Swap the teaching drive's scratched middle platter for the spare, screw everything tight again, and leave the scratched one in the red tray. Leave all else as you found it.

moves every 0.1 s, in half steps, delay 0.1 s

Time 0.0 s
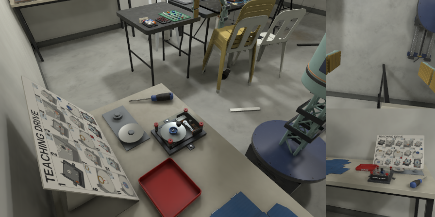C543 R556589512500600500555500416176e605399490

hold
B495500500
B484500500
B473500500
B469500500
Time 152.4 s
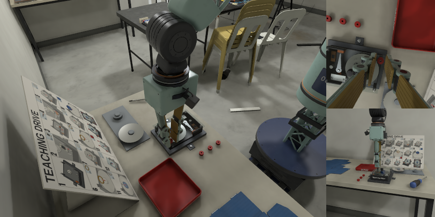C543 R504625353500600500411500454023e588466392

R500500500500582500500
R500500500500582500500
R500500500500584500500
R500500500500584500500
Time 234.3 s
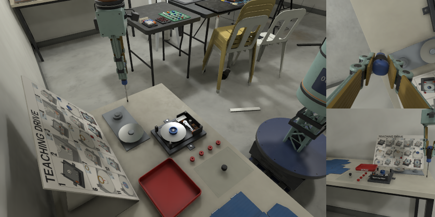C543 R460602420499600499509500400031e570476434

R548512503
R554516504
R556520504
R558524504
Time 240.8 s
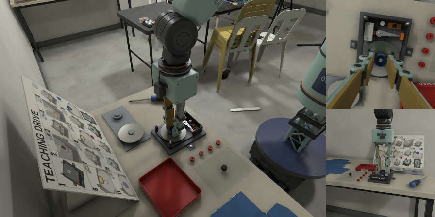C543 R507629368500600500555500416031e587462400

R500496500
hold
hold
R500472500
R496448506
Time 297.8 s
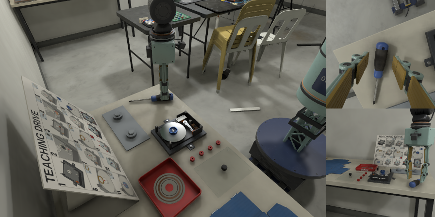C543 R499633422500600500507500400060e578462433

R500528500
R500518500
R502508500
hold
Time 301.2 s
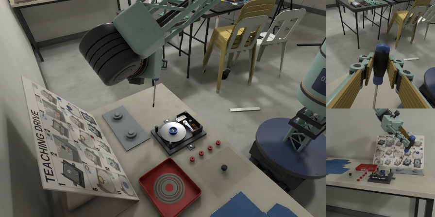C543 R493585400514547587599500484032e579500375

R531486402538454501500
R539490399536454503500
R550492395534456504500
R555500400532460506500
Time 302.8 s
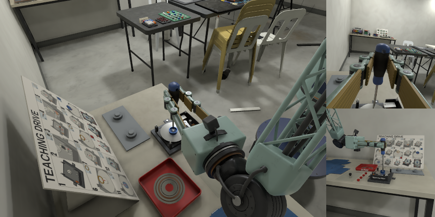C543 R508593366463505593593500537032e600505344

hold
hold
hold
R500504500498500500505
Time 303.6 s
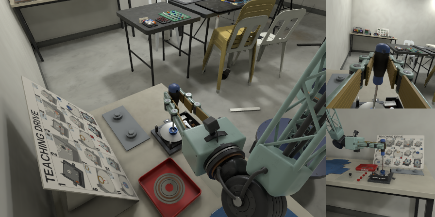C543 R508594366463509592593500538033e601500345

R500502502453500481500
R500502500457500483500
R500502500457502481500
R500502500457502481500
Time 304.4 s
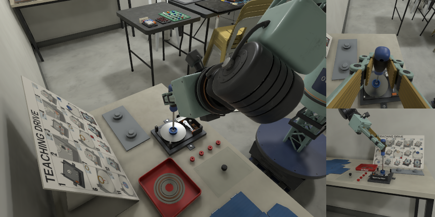C543 R508592366474570566593500537032e605460369

R500508506459500483500
R498508506457500483500
R498510504457500483500
R500510506457500481500
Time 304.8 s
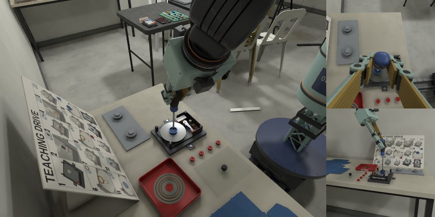C543 R508592367483589541593500537031e605449385

R500510506455500481500
R500512506455500481500
R500512506455500481500
R500512504463500483500
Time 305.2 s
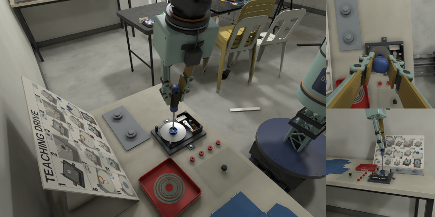C543 R507592368494599513593500537031e601444400

hold
R500512502492500495490
hold
hold
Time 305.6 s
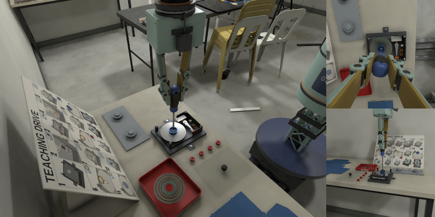C543 R507592368500600500593500537031e599444405

hold
hold
hold
R500510500
R500510498502506500500
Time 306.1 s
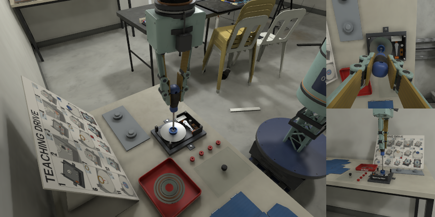C543 R507592368500600500593500537031e599444405

R500510498500534500500
R500510500500566500500
R500510502498582500500
R500510502500584500500
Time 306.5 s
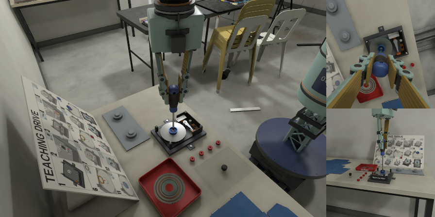C543 R507592368500600500600500498031e599444405

R500510502500584502500
R500510502500584500500
R500510502498584500500
R502510502498582502500
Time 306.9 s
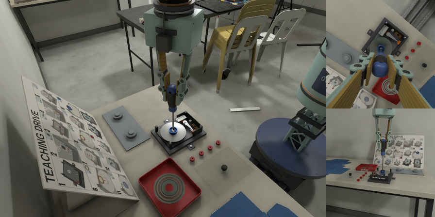C543 R507592368501600500580500441031e599445405

R502510502500584502500
R502510502500584500500
R500510502498584500500
R502510502498586500500
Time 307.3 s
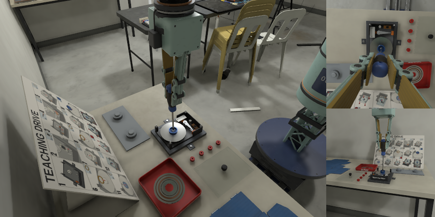C543 R507592369500600500532500405031e599444405

R504510502500586500500
R502510500500584500500
R504510500500582500500
R502510500498582500500
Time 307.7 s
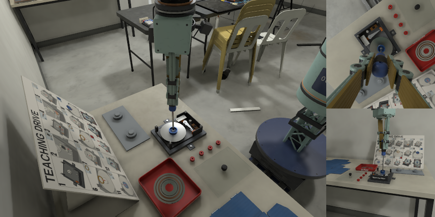C543 R507592369500600501470501405030e600444405

R502510502498582500500
R502510500498582500500
R504510500498582500500
R504510498500582500500
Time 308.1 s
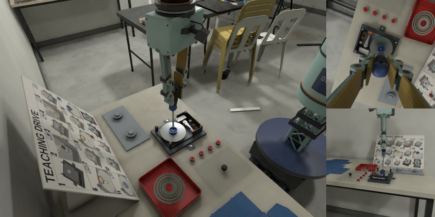C543 R507592369500600501421500438030e600444405

R502510498498582500500
R502510498498582500500
R502510500498582500500
R502510498498582502500
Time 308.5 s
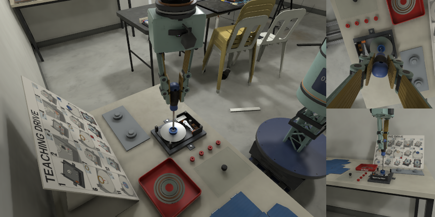C543 R508592369500600501400500502030e600444405

R502510498498582500500
R502510498498582500500
R500510498498580500500
R500510498498582502500
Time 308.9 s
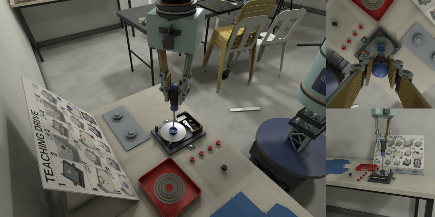C543 R508592368500600501418500558030e600444405

R500510498498580502500
R500510498498558502500
R500510500498526500500
hold
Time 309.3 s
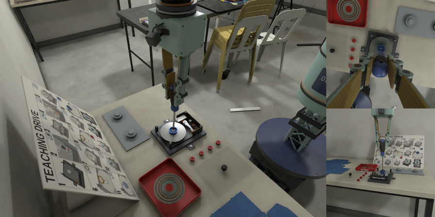C543 R508592368501600500442500582030e600444405

hold
R502496500
R502486500500494502500
R502484500500466500500
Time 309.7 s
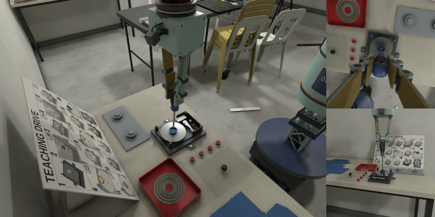C543 R508591368500600500441500581030e600443405

R500492502500436500500
R500500502500420498500
R502500502500418500500
R500500502500420500500
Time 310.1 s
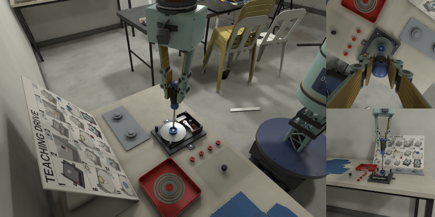C543 R508590368500600500405500532030e601442405

R500500502500420500500
R498500502500418500500
R500500502500418500500
R500500502500418500500
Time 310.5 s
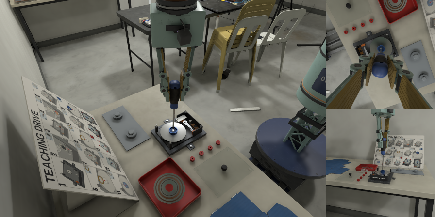C543 R508590369500600500402500480030e601442406

R500500502502418500500
R498500500502418500500
R498500500500418500500
R498500500500418500500
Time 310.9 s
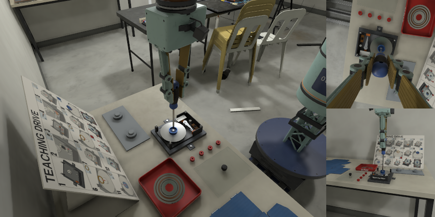C543 R508590369500600500431500427030e600443406

R498500502500418500500
R498500500500418500500
R498500500500418500500
R498498500500418500500
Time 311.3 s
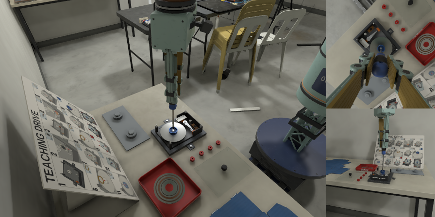C543 R507590369500600500486500401030e600443406

R498500500500418500500
R498500498500418500500
R498500498500420500500
R500500498500418500500
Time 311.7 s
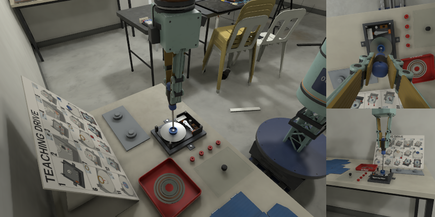C543 R507590369500600500545500411030e600443406

R500500498500418500500
R500500498500418500500
R498500498500418500500
R500500498500418500500
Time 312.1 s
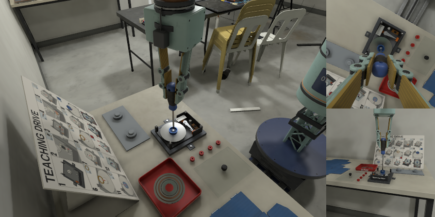C543 R507590368500600500588500453030e600443405

R500500498500418500500
R500500500500418502500
R500500500500418502500
R502500498500418500500
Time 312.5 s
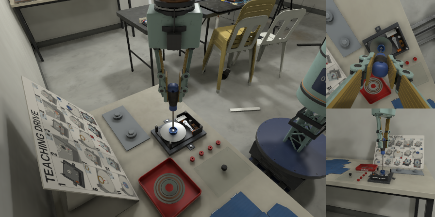C543 R507591368500600500599500512030e600443405

R502500498500418500500
R502502498500428500500
R500504500500458500500
R500508500
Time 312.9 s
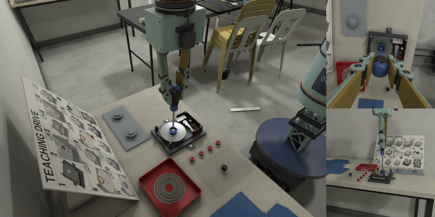C543 R507591368500600500582500557030e600443405

R500510500
R500508500500510500500
R500506500500540500500
R498506502500568500500
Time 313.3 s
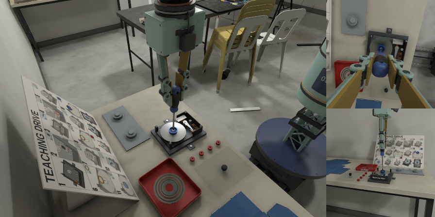C543 R507592368500600500588500547030e599444405

R500506502500582502500
R500506502500584500500
R500506502500584500500
R498504502500582500500
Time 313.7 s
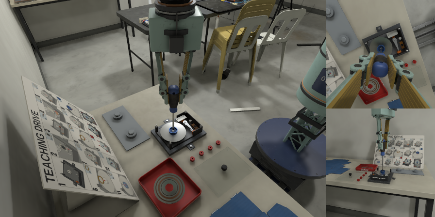C543 R507592368500600500598500481031e599444405

R500504502500582500500
R500504502500584500500
R500504502500584500500
R500504502500584500500
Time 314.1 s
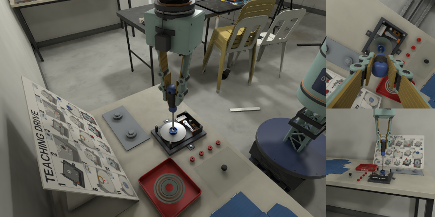C543 R507592368500600500574500433030e599444405

R500504502500582500500
R502504502500582500500
R502504502500584500500
R502504502500584500500
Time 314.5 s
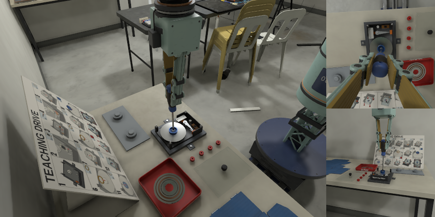C543 R507593369500600500523500403030e599444405

R502504500500584500500
R502504500500582500500
R502504500500582500500
R502504500498582500500
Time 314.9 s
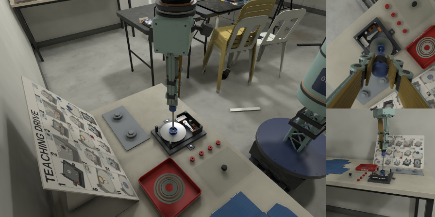C543 R507593369499600501463500407030e600443405

R502504500498584500500
R502504500498584500500
R500504500498582500500
R500504500498582500500
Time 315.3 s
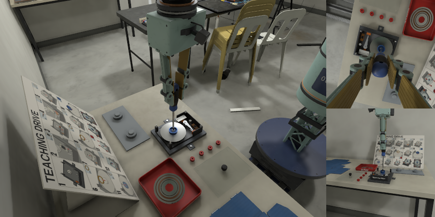C543 R508593369499600500416500445030e600443405

R500504498498584500500
R502504498500584500500
R502504498500584500500
R502504498498582500500
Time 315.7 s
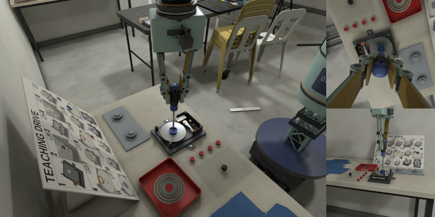C543 R508593368500600501400500504030e600443405

R500504498498582500500
R500504498498584500500
R500504498498584500500
R500504498498582500500
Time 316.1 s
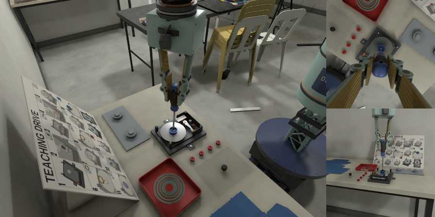C543 R508593368500600501420500561030e600444405

R500504498498566500500
R500504498500536500500
hold
hold
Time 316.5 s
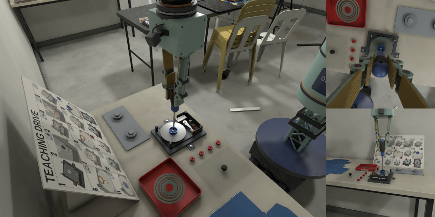C543 R508593368500600501443499582030e600444404

R500494500
R500484500498494500500
R500484500498466500500
R500492502500436500500
